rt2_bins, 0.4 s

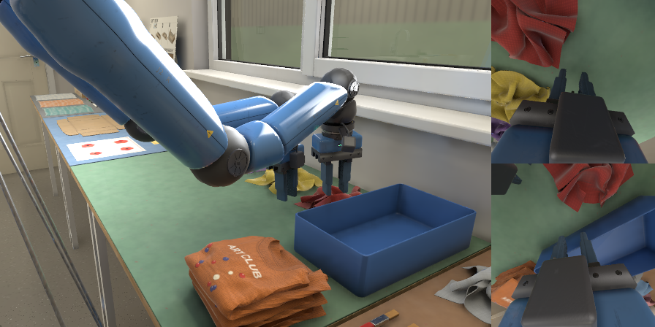R 640 -115 886, 8 2 -100, 93 -35 7, 28. L 623 32 822, 4 -5 -100, -97 -22 -3, 28. Base. Camera 41 -688 1209, 51 80 -32, 84 -54 0

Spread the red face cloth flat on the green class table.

0 131 129 125 123 130 181 178 130 127 117 128 132 109 180 128 128 128
